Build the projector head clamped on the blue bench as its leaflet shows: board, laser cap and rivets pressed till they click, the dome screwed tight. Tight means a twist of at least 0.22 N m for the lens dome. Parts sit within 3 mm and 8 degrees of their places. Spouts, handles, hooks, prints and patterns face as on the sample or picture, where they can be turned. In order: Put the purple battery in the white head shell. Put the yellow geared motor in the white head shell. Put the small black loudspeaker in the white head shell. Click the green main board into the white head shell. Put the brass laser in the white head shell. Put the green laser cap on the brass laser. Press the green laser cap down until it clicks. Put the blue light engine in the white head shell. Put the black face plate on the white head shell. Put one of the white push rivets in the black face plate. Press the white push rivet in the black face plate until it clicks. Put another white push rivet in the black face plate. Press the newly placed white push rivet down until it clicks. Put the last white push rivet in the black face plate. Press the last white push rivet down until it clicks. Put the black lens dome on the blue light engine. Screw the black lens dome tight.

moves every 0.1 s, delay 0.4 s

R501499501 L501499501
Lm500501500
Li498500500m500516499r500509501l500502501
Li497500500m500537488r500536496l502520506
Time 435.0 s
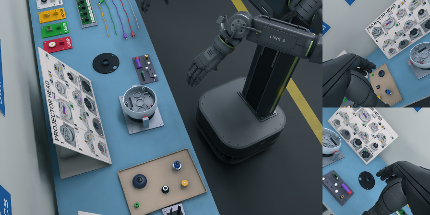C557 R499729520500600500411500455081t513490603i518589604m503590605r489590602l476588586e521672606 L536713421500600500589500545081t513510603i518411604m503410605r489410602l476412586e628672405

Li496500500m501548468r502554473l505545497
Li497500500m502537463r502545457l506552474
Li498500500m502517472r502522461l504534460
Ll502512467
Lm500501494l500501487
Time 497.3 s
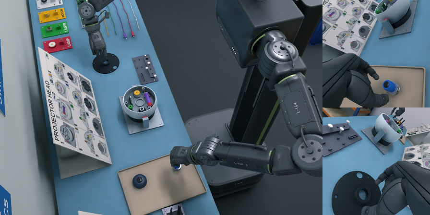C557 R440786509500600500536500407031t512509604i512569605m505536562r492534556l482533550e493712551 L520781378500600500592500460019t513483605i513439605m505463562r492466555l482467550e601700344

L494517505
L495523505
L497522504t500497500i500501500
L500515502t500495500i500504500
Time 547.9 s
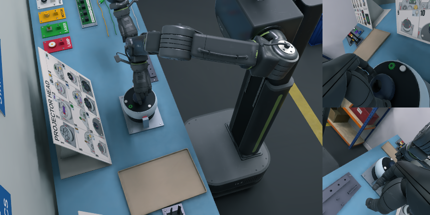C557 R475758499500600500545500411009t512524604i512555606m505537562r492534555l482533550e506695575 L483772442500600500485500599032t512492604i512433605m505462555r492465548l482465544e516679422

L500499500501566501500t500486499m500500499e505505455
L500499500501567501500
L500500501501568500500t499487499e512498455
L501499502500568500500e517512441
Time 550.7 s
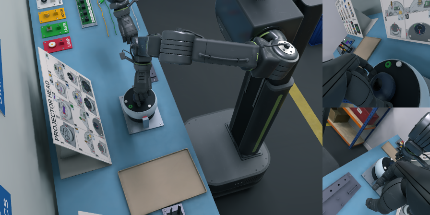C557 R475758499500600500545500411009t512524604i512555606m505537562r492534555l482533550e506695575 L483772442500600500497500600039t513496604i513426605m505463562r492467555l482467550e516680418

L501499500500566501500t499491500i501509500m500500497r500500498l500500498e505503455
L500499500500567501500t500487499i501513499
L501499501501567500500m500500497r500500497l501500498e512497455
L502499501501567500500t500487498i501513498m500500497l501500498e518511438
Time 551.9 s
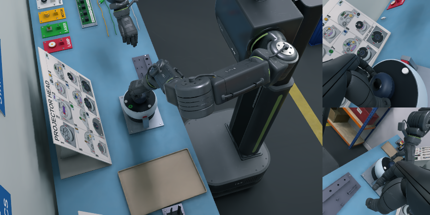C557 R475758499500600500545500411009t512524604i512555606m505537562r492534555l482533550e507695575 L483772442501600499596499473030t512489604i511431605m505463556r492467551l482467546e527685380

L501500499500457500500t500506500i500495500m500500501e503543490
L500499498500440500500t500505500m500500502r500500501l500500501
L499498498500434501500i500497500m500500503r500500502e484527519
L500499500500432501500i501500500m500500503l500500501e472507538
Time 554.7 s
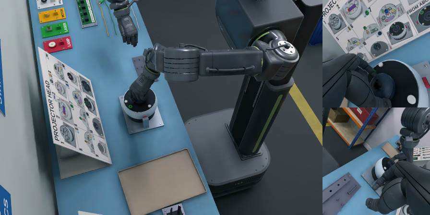C557 R475758499500600500545500411009t512524604i512555606m505537562r492534555l482533550e506695575 L483772442501600500585499553030t512491604i512432605m505463556r492466551l482467545e518679402

L502500499501564500500t500501500i500499500m500500501r500500501l500500501e514493482
L501499499502544501500t500502500i500499500
L500498500502518501500t500503500i501499500e504500495
L501500500501484500500t500503500i500499500e505527489
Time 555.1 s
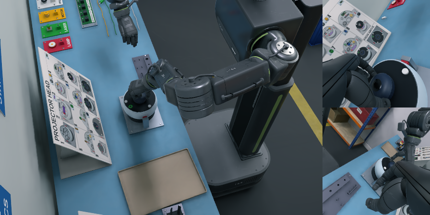C557 R475758499500600500545500411009t512524604i512555606m505537562r492534555l482533550e507695575 L483772442501600499597499474030t512490604i512431605m505463554r492466549l482467544e527685380

L501500499500457500500t500505500i500495500m500500501r500500501
Re499499499 L500499498500440501500i500496500m500500504r500500502l500501502e496543501
L500498498500433502500m500500505e484530520
L500498500500432501500t501501500m500500505r500500502l501501502e472507539
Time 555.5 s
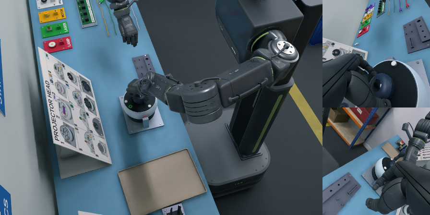C557 R475758499500600500545500411009t512524604i512555606m505537562r492534555l482533550e507695575 L483772442500600500575499434034t512492604i512429605m505463555r492466550l482467545e531683375

Re499500499 L501499501500432501500m500500504r500500502l500500501e466485555
L501499501499432501500l500500501e465466570
L501499500498432501500r500500502l500500502e471457577
L501498499498432501500e479461579
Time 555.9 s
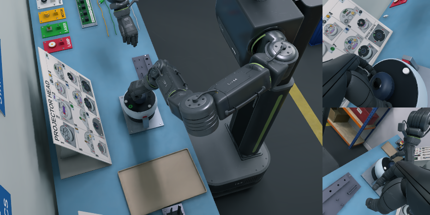C557 R475758499500600500545500411009t512524604i512555606m505537562r492534555l482533550e507695575 L483772442501600500600499498040t512496604i512425605m505463559r492466552l482468547e530697374

L501497498498432500500r500500502e488469572
L501497499499432500500l500500501e494480563
L500498500499436500500t500498500i501504500l500499501e497491554
L500498501499455501500t500496500i501506500
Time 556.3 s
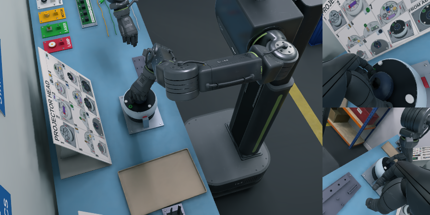C557 R475758499500600500545500411009t512524604i512555606m505537562r492534555l482533550e506695575 L483773442501600501570499572040t513497604i512425605m505463562r492466554l482468548e519688395

L500498500499481501500t500496500i500506500
L501499499500516500500t500496500i500506500e500500494
L502499498500543500500t500496500e501501474
L502499499500560500500i500500501e502507458
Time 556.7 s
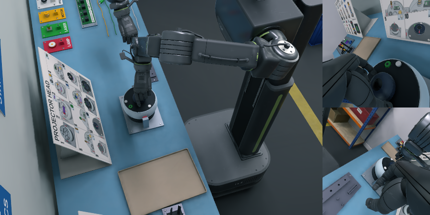C557 R475758499500600500545500411009t512524604i512555606m505537562r492534555l482533550e506695575 L483772442500600500497500600038t513496604i513427605m505463562r492466555l482467550e516680418

L501499500500566500500i500504500e505503455
L500499500501567501500t499493500i501509500m500500498r500500498l500500498
L501500501501567500500t499489499i502514498m500500497e512496454
L503499501501567500500t499488499r500500497l501500498e518510438
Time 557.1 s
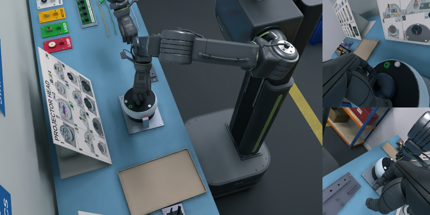C557 R475758499500600500545500411009t512524604i512555606m505537562r492534555l482533550e506695575 L483772442501600500519500598033t514492605i512431605m505463562r492466555l482467550e516679418

L503499500500567500500t500487499i501513498m500500497l501500498e524523429
L502499499501567501500m500500497r500500498e529525433
L502499499501568501500t501492499i501511499m500500498e529516446
L503500499501568500500t500497500i501503500m500500501r499500500l500500501e524504463
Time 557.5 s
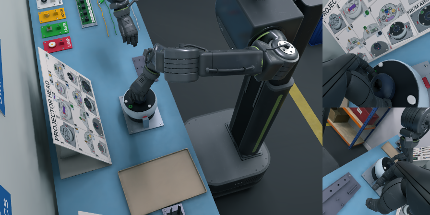C557 R475758499500600500545500411009t512524604i512555606m505537562r492534555l482533550e506695575 L483772442501600500585500553031t513491605i513432605m505463560r492466554l482467548e518679402

L502500499501564500500t500501500i501499500m500500502r500500501e513491484
L501499499502544501500t500502500i501499500e507491493
L500498500502518502500t500503500i501500500
L501499500501484501500t500503500i501499500
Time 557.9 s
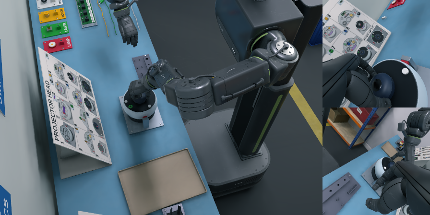C557 R475758499500600500545500411009t512524604i512555606m505537562r492534555l482533550e507695575 L483772442501600499596499474031t513490604i512431605m505463557r492466552l483467547e527686379

L501500500500457500500t500505500i500496500m500500501e503539490
L500499498500440500500m500500502r500500502l500500501
L500498499500433501500m500500503e484528519
L500499500500432501500l500500502e472508539
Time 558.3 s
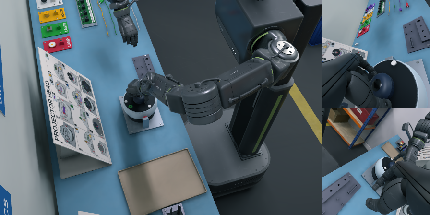C557 R475758499500600500545500411009t512524604i512555606m505537562r492534555l482533550e507695575 L483772442500600500575500434034t512492604i513429605m505463559r492466553l482467548e531684374

Re499501499 L501499501500432501500e466485555
L500499501499432501500r499500501e465467569
L501498499498432501500e471457577
L501498499498432501500e479460579
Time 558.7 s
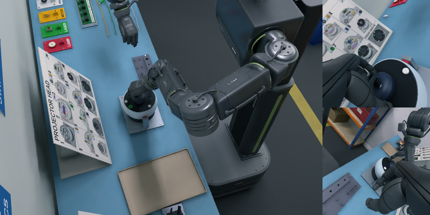C557 R475758499500600500545500411009t512524604i512555606m505537562r492534555l482533550e506695575 L483772442502600500600498498040t512496604i513425605m505463561r492467554l482467549e530697374

L501497498498432500500t500497500i500504500e487471573
L500497499498432500500t500495500i500506500e493482565
L500497500499436500500i500506500e497490554
L500498501499455501500t500496500i500506500e499497536
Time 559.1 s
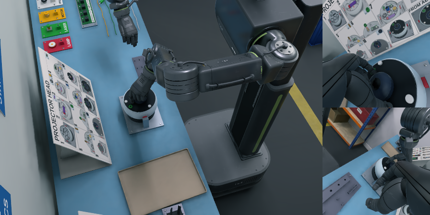C557 R475758499500600500545500411009t512524604i512555606m505537562r492534555l482533550e506695575 L483773442501600501570498572040t513497604i513425605m505463562r491467555l482467550e519689395

L500498501500477501500t500497500
Lt500497500i500501500
Lt501500500i500502500
Lt501495500i500507500r500500499l500500499
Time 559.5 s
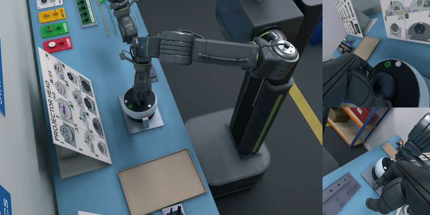C557 R475758499500600500545500411009t512524604i512555606m505537562r492534555l482533550e506695575 L483772442500600500497500600033t513493604i513431605m505463562r491467555l482467550e516680418

L502499500500504500500t501490499i501512499m500500497r500500498l500500498
L502499499500523500500t501483498i501518497r500500497e500500488
L502499499500545500500t501481497i502520496l501500498e501501472
L502499499500560500500t500480497i502522496m500500497r500500498l501500498e502507457
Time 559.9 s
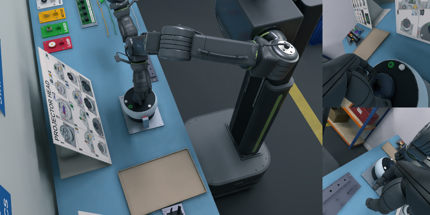C557 R475758499500600500545500411009t512524604i512555606m505537562r492534555l482533550e506695575 L483772442500600500485500599032t512492604i513431605m505463562r491467555l482467550e516680422

L501499500500566500500t500479497r500500498e505503454
L501499500500567501500m500500497r500500498l500500498
L502499500501567501500m500500497r500500498e512497454
L503499501501567500500e518509438
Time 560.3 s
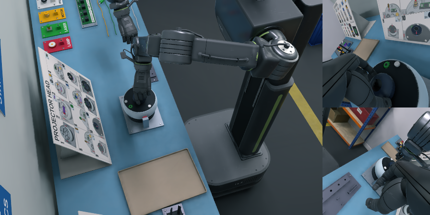C557 R475758499500600500545500411009t512524604i512555606m505537562r492534555l482533550e507695575 L483772442500600500519500598030t514490604i513432605m505463559r491467553l482467548e516680418

L502499500501568500500t499481497i502520497m500500498r500499498l500499498e524523430
L502499499500568500500e529525432
L502499498500568501500t500487498i502515498m500500499l500500499e529517446
L502500499501568501500t500496500i501505500r500501501l500501501e525505461
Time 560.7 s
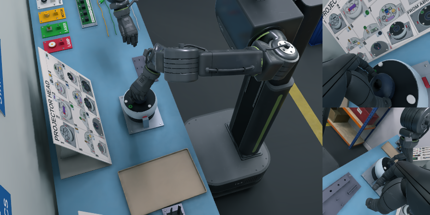C557 R475758499500600500545500411009t512524604i512555606m505537562r492534555l482533550e506695575 L483772442500600500584500554029t513490605i512432605m505463555r492467550l482467546e518679402

L502500499501564501500t500501500i500499500m500500501r500501501e515491481
L501499499502544501500t500501500i500499500e507490493
L500498499502518501500t501502500i500499500
L501500500501484500500t500503500i500499500
